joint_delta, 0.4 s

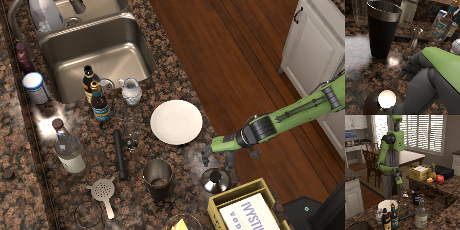R joints -14 20 113 -59 56, 440 -268 1003, 22 22 -95, 78 -63 4, 57, tips 15 11 124, 24 83 125, 6 83 125, -10 40 66. Torso joints 945. Camera 788 259 2318, -18 -50 -85, -93 36 -1

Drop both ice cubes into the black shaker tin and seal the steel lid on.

R504484472528477501t500500500i500500500m500500500r500500500
